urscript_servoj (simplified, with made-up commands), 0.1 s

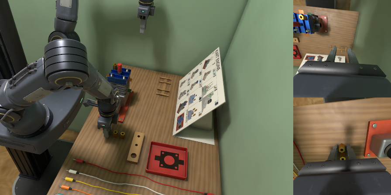R joints -10 48 18 121 -61 37 80, 341 -51 842, 0 0 -100, 0 100 0, 30. L joints -2 4 -16 90 -18 81 -12, 389 378 1135, 0 0 -100, 0 100 0, 36. Torso joints 537. Base. Camera 543 -636 1623, -7 73 -68, 98 18 10
right: servoj([-0.1694, 0.8444, 0.3183, 2.1203, -1.0575, 0.6500, 1.3976])
right: rq_move(185)
left: servoj([-0.0388, 0.0691, -0.2767, 1.5770, -0.3225, 1.4166, -0.2039])
left: rq_move(171)
set_torso([0.537])
set_base([0.000, 0.000, 0.0000])

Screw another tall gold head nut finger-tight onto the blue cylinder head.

right: servoj([-0.1683, 0.8460, 0.3179, 2.1189, -1.0574, 0.6506, 1.3960])
right: rq_move(254)
set_base([0.000, 0.000, -0.0002])
